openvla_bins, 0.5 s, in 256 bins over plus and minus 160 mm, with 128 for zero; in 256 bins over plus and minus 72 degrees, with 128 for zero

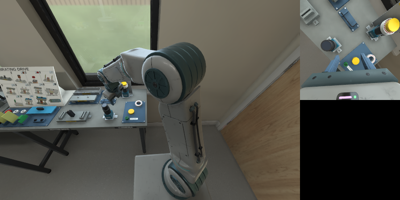R -216 -5 646, -12 49 86, 54 -70 47, 68. Base. Camera 1420, 0 -69 -73

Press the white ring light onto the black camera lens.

181 131 167 143 131 160 157 128 128 128
